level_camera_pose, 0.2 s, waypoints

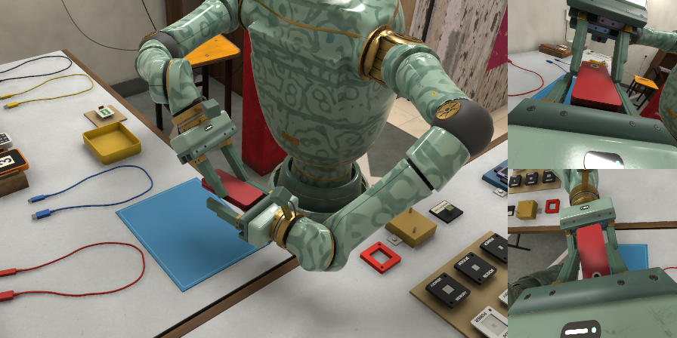R -23 577 725, 52 75 -41, -63 1 -78, 47. L -29 608 732, -77 0 64, 64 -2 77, 70. Base. Camera 717, 2 60 80, 100 -3 0
R494644431552575459437501422047 L493652433423500564564498577070 B500500500

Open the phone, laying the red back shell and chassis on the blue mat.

R494644431551575458436501423037 L493651433
